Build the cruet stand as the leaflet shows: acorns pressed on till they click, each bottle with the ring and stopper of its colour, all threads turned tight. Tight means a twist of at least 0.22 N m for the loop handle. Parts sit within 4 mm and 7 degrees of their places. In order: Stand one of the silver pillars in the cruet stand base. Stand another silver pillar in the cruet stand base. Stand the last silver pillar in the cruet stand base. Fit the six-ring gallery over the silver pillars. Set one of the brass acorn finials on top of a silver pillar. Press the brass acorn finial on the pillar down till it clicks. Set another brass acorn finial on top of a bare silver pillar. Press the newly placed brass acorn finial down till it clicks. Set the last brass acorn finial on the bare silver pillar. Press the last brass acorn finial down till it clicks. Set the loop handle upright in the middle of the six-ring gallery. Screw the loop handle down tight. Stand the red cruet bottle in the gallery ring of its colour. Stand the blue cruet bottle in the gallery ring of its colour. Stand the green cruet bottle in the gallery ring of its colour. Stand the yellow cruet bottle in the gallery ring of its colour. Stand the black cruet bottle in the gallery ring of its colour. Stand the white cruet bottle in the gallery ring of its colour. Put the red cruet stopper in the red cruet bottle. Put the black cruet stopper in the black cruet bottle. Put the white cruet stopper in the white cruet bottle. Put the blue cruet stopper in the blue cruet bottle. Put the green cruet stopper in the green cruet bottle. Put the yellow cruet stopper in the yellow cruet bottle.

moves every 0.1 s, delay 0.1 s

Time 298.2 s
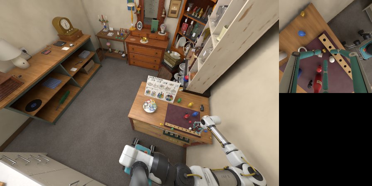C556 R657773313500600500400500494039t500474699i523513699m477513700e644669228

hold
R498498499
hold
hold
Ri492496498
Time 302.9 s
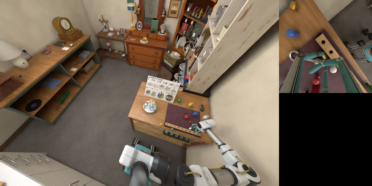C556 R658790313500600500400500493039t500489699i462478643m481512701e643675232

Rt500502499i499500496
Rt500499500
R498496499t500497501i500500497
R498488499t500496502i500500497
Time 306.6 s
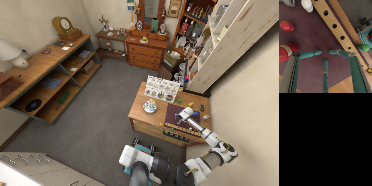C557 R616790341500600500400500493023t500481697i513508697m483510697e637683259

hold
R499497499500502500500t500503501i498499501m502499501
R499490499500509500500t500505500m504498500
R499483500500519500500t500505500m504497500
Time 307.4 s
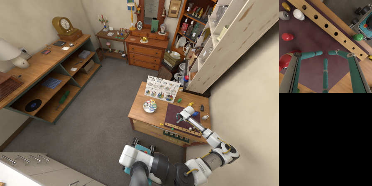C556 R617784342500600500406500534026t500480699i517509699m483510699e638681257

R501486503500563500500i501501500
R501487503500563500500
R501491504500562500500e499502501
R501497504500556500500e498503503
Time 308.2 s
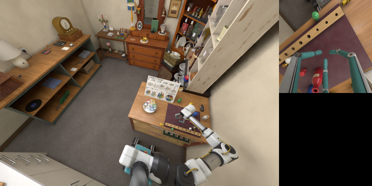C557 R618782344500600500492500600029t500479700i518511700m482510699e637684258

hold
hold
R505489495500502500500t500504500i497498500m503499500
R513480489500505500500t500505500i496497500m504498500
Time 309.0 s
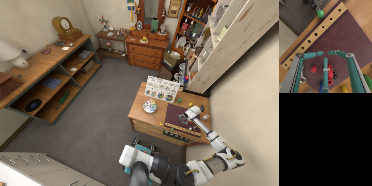C557 R633775333500600500512500599013t500488700i511507700m489507699e641679246

R567496451500523500500t500505500i496497500m504498500e509483455
R566500452500522499500t500502499i498499499m501499499
R556505459500519499500t500508497i490494496m510494496
R544508468500514499500t500501500i499499500m501499500
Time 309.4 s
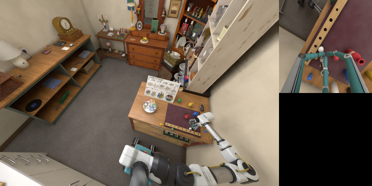C556 R654776319500600500535500593000t500494698i505503698m494503698e643674232

R526512480t500504499i494497498m505497498
R512513490t500502500i497498500m502499500
R502510497500501500500t500498501i502501501m499501501
hold
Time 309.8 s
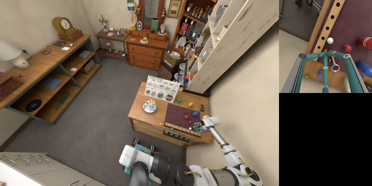C556 R659780315500600500540500592001t500493699i505503699m494504699e643674230

hold
R498499499
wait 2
R499500499500515499500
R498502499500531500500
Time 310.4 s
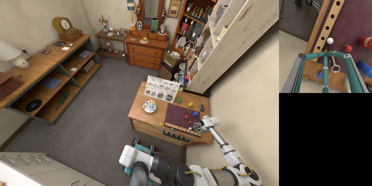C556 R659780315500600500540500591004t500492700i507504699m493504699e643675230

R498504499500547500500
R498505499500554500500
R499505498500558500500
R498506498500558500500e499503501
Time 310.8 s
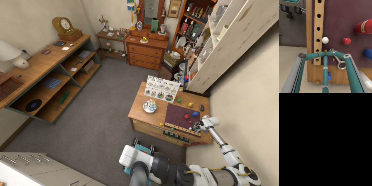C556 R659782315500600500580500560004t500492700i507504699m493504699e643676230

R499505498500556500500e500500503
R498505498500550499500e500501503
R499506499500534499500
R498509499500518500500
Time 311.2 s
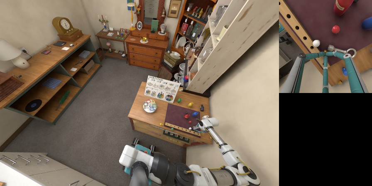C556 R659785314500600499600500498004t500492700i507504699m493504699e643677230

R499509499
R499508499
R501505498
R503505497m499500501
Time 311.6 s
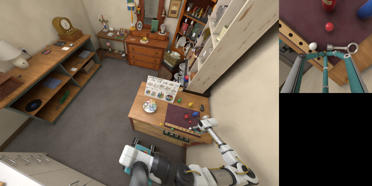C556 R660787314500600500600500492004t500492700i508504699m493504698e643678231

R508505496m499501502
R513504494i499501500
R518504494m498504503
R521504495t500503499m498505503
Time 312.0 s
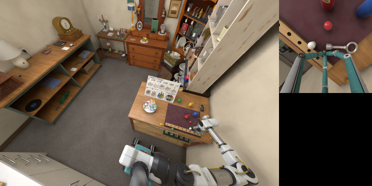C556 R663787314500600500600500492004t500489700i508504700m494501698e644678231

R521504498i498500500m497506504
R521504500t500504499
R520504501m496507504
R518505501t500505499m496508504
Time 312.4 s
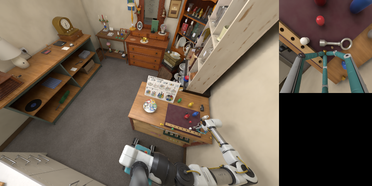C556 R671787314499600500600501492005t500489700i508505700m494501699e644678233

R515505500i497499499
R509504500m497505501
R504502499m501498498
Ri497495499m502496498
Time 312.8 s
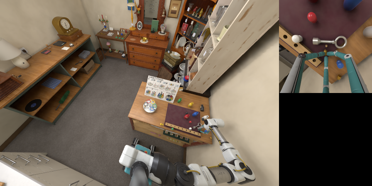C556 R675788314499600500600501492009t500491700i508508700m491508701e643679235

R499501499i497494499m502496498
hold
Ri496493498
Rt500504499i496492498
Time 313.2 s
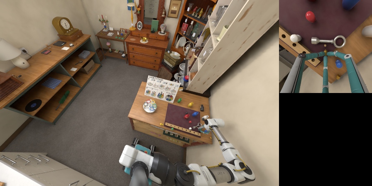C556 R675788314500600500600500492007t500491700i508508700m492505700e643679235

hold
Rt500499499i500494498m496502500
R498499499t500491499i507497498m490506500
R498496499t500487499i510499498m489506500
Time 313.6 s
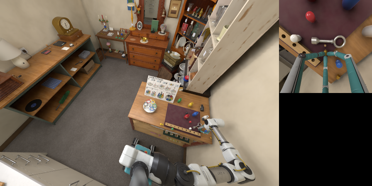C556 R675788314500600500600500492009t500490699i509507700m490506700e642679235

R497491499t500488499i511502499m493504500
R498484499500506499500t500495500i505505501
R498476500500520499500t500500501i501504501
R498475501500534500500i499503501
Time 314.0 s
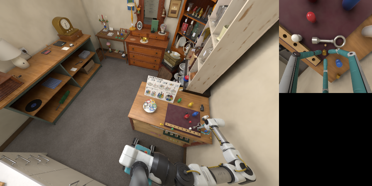C556 R674784314500600500599500486031t500477699i519509699m481511700e642678233

R498481502500542500500
R497492502500537500500
R497504501500524500500
R498509500500512500500
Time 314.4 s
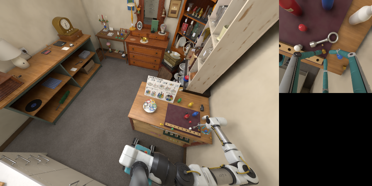C556 R674780315500600500586500449031t500478699i519510699m481511700e643677233

R499508500
hold
hold
hold
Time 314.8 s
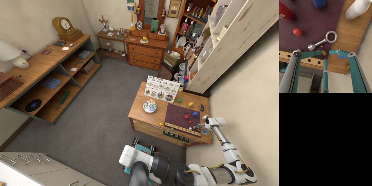C556 R674783315500600500582500443030t500478699i519510699m481511700e642678234

R493503501500514500500t500502500i499500500m502499500e500500505
R489507503500527500500t500504499i495498499m506497498
R489512504500527499500t500501500i499500500m501499500
R493513502
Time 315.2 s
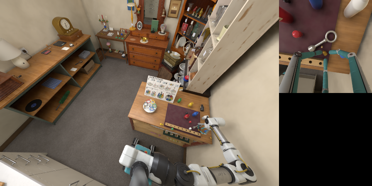C556 R672785316500600500568500427024t500481699i516509699m485509699e642679234

R497513500
R499511499501501500500
R499507499
hold
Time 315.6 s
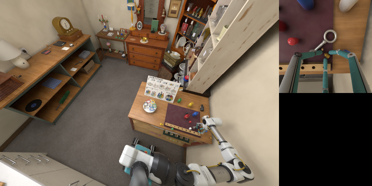C556 R671790316500600500565500424027t500480699i517510699m483509700e642680235

hold
hold
Ri496497501m505497500
hold
Ri495497500m506497500
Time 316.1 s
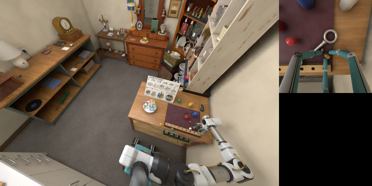C556 R671790316500600500565500424022t500480699i515508700m486507700e642681235

Ri495497500m504498500
Ri493497499m507497499
Ri492497499m507497499
Ri490498498m509498498
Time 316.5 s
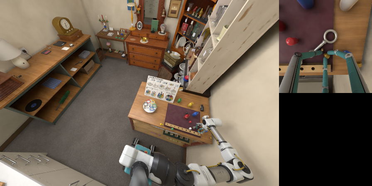C556 R671790316500600500565500424019t500480699i513506701m488506700e642680235

Ri489498497m510498497
Ri488499496m512498496
Ri488500496m512499496
hold
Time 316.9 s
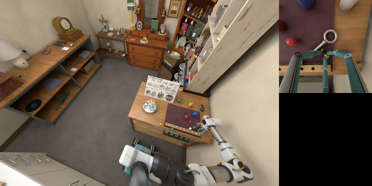C556 R671790316500600500565500424018t500480699i512505700m488506700e642680235

hold
R498485500
R495473501501500502500
R484463507503499505500
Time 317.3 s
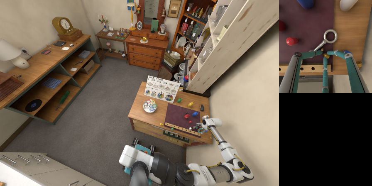C556 R671788316500600500565500424019t500480699i512506700m488506700e642679234

R470464513505497508500
R452474523508495512500
R440484530510495515500
R432494534512494517500e499504505
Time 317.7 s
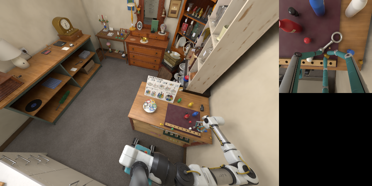C556 R660778322490599507567511427019t500480699i512506700m488507700e643677232

R429498536513494519500e498506507
R429500535514494519500e498508509
R428500535515494520500
R428501535516494520500
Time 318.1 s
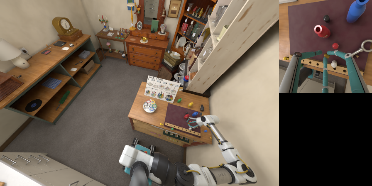C556 R633777336466592521566539436019t500480699i512506700m488507700e642679235

R428501535517494520500
R428502535517494520500
R428503536517494519500
R428505536517495518500e488530520
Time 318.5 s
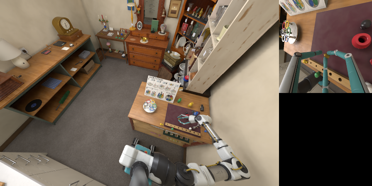C556 R607777349445576534559564451019t500480699i512506700m488507700e640687239

R428506536517496518500e485534522
R428509536516496517500e481538524
R430512535515497515500e477543525
R439517530513498512500e474543524
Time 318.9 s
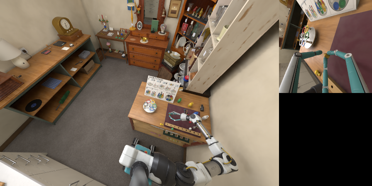C556 R586779360431559542548580465019t500480699i512506700m488507700e634698247

R451521524510499510500e474539521
R469522514507499506500
R483519507
R493512502502500501500
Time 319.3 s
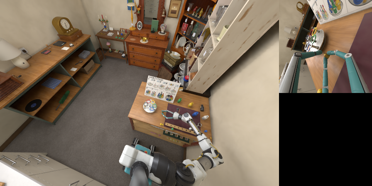C557 R571785368425546546539589475019t500480699i512506700m488507700e627709252

hold
R498501499
hold
hold
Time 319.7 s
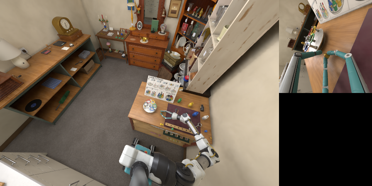C557 R570787368424545547538589476019t500480699i512506700m488507700e626710253

R499502499
R499506499
R499508499
R499508499
R501506497
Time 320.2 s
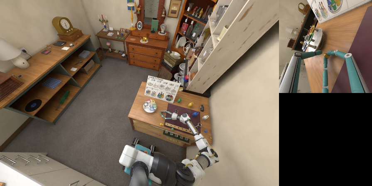C557 R570790368424545547539589476019t500480699i512506700m488507700e625712253

R503505496
hold
hold
hold
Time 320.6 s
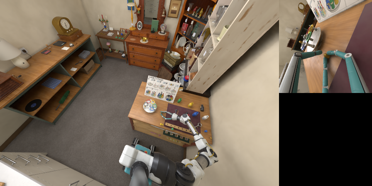C556 R571791367424545547538589476018t500480699i512505700m488506700e625712253

R499499499
hold
hold
Ri494500498m506499498
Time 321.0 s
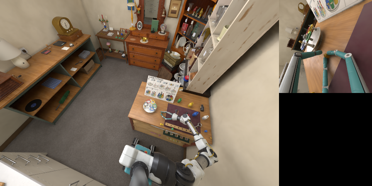C556 R571791367424545547538589476018t500480699i512505700m488506700e625712253

Ri499500500m500499500
Rt500499500i501501500m499501500
Rt500498500i501501500m499501500
Rt500497500i502502500m499502500
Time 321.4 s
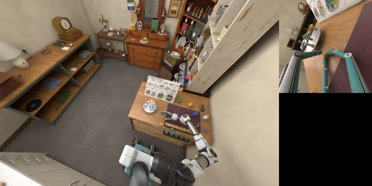C556 R571791367424545547539589476020t500479699i513505700m486506701e625712253

Rt500497500i502502500m498502500
Rt500497500i504504500m496503500
Rt500499500i504504500m496503500
Rt500502500i504504500m496503500
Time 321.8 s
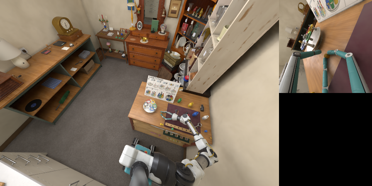C556 R571791367424545547539589476026t500475699i515506700m484507700e625712253

Rt500503500i504504500m497503500
hold
R499499499i503504501
R499496500497499496500m499503501
R498493501493499489500
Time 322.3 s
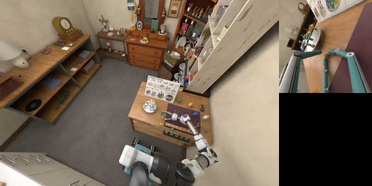C556 R571791367425546547540589476028t500478699i518508700m482509700e626712253

R496490502489498479500
R493489502486496469500i500501500
R490490503485493462500
R489493504485489457500i501500499m499500499
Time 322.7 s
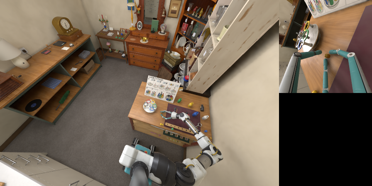C556 R570790367440572535564569467031t500478699i519511700m481511701e631699260

R490496506485484455500
R491498507485479455500
R493499507486476459500e464481571
R494500506486476465500e461482564
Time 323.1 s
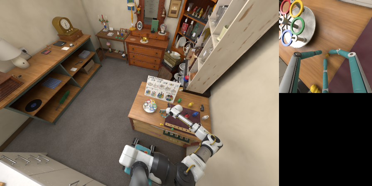C557 R570791367479597511594524477031t500478699i520511699m481509699e624691281

R496500503489481475500i499500500
R497499501493489485500
Rm500501500
hold
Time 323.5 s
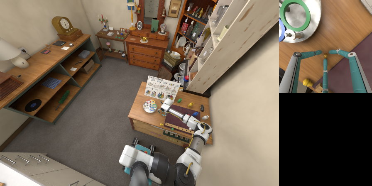C557 R571792367500600500600500492031t500478699i519511699m481511699e616687293

hold
hold
Rt500503500i498499500m502499500
Rt500505500i496498500m504497500
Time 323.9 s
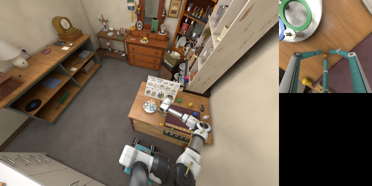C557 R571792367500600500600500492031t500478699i519511699m481511699e616687293

Rt500505500
R499499500t500505500i496498500m504497500
Rt500505500i496498500m504498500
Rt500505500m504498500
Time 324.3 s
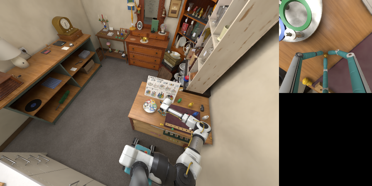C557 R571792367500600500600500492019t500485699i514508699m486508699e615687293

Rt500505500i496498500m504498500
Rt500501500i496498500m501500500
Rt500501499i499499499m502499499
Rt500507497i492495496m510494496
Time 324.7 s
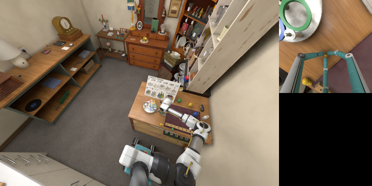C557 R571792367500600500600500492014t500488700i511507700m487507700e615687293

Rt500514495i485491494m517490493
Rt500512496i486492495m515491494
R499497499
R498486500500499500500
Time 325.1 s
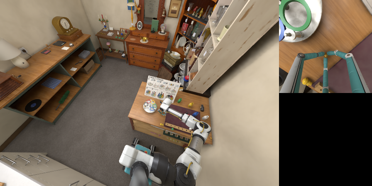C557 R571792367500600500600500492011t500490699i511506699m489507699e615687293

R497472501
R494460505500497500500
R489456510500496500500
R483457518500495500500
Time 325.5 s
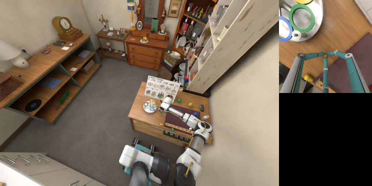C557 R570781368500600500600500495011t500490699i511506699m489507699e617683294

R475460526500495500500e482482524
R467465536500494500500e470483533
R460470545500493500500i485493494m515490494e459486538
R454477552500492500500e447492541
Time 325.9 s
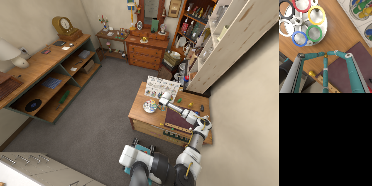C557 R560770379500600500600500501011t500490699i511506699m489507699e608677303

R451482556500491500500t500511496i485492494m516490493e437494542
R450487555501492500500i485491494e430497541
R452490553501493500500t500512496i484491494m517490493e426498535
R461496543501495500500i484491493
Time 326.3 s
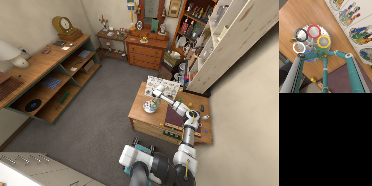C557 R545765397499600499599501511010t500490699i510506699m489506699e586675316

R471503532501496500500t500514495i482490492m519489492
R484509518t500515495i480489492m521488491
R493511508
R498509501
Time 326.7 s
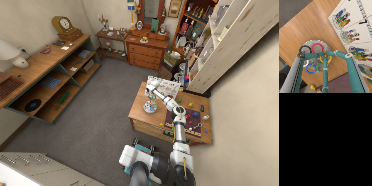C557 R538767405499600499599501514010t500491699i510506699m489507699e572677321

Ri480489491
hold
R499499499501500499500
hold
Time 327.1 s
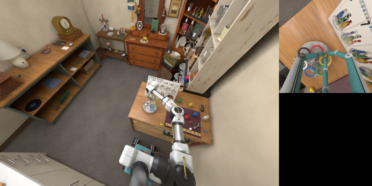C557 R538769406499600500599501514010t500491699i510506699m489507699e572678321

hold
R499498499500500500500
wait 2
R499499499
hold
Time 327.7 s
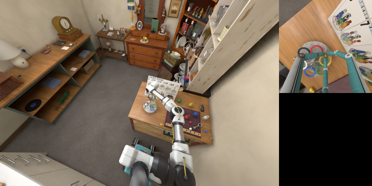C557 R538768406499600500599500514010t500491699i510506699m489507699e572678321

hold
R497501499
R496503498501500499500
R496506498
R497506498
R499506499
